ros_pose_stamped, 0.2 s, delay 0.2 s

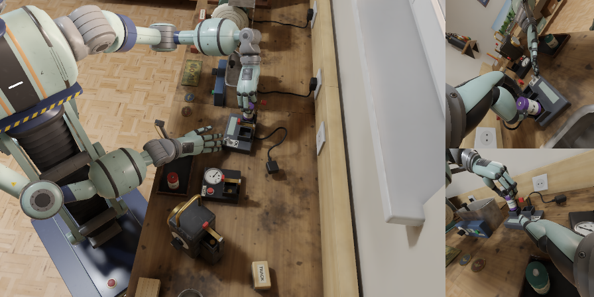R 258 391 902, -63 42 -65, 62 78 -10, 29, tips 55 104 74, 27 141 100, 5 154 101, -18 145 98. L 319 587 976, 28 13 -95, -55 83 -5, 25, tips 16 -28 124, 24 -69 125, 6 -68 125, -11 -43 56. Camera 895 -25 1918, -43 38 -82, 63 78 3
right_pose: {position: {x: 0.2577, y: 0.3912, z: 0.9016}, orientation: {x: -0.320, y: -0.850, z: -0.094, w: 0.407}}
right_gripper: {position: 0.0289}
right_thumb: {thumb_x: 0.0553, thumb_y: 0.1037, thumb_z: 0.0743}
right_index: {index_x: 0.0268, index_y: 0.1409, index_z: 0.1003}
right_middle: {middle_x: 0.0050, middle_y: 0.1542, middle_z: 0.1012}
right_ring: {ring_x: -0.0179, ring_y: 0.1448, ring_z: 0.0978}
left_pose: {position: {x: 0.3193, y: 0.5875, z: 0.9762}, orientation: {x: -0.288, y: 0.945, z: 0.022, w: 0.153}}
left_gripper: {position: 0.0253}
left_thumb: {thumb_x: 0.0161, thumb_y: -0.0280, thumb_z: 0.1235}
left_index: {index_x: 0.0241, index_y: -0.0687, index_z: 0.1250}
left_middle: {middle_x: 0.0063, middle_y: -0.0678, middle_z: 0.1246}
left_ring: {ring_x: -0.0107, ring_y: -0.0431, ring_z: 0.0557}

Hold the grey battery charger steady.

right_pose: {position: {x: 0.2576, y: 0.3900, z: 0.8984}, orientation: {x: -0.326, y: -0.848, z: -0.085, w: 0.410}}
right_gripper: {position: 0.0266}
right_thumb: {thumb_x: 0.0547, thumb_y: 0.1039, thumb_z: 0.0745}
right_index: {index_x: 0.0271, index_y: 0.1433, index_z: 0.0969}
right_middle: {middle_x: -0.0020, middle_y: 0.1492, middle_z: 0.1062}
left_pose: {position: {x: 0.3194, y: 0.5882, z: 0.9655}, orientation: {x: -0.288, y: 0.945, z: 0.022, w: 0.153}}
left_gripper: {position: 0.0106}
left_thumb: {thumb_x: 0.0178, thumb_y: -0.0519, thumb_z: 0.1153}
left_index: {index_x: 0.0222, index_y: -0.0557, index_z: 0.1215}
left_middle: {middle_x: 0.0058, middle_y: -0.0569, middle_z: 0.1208}
left_ring: {ring_x: -0.0107, ring_y: -0.0432, ring_z: 0.0558}
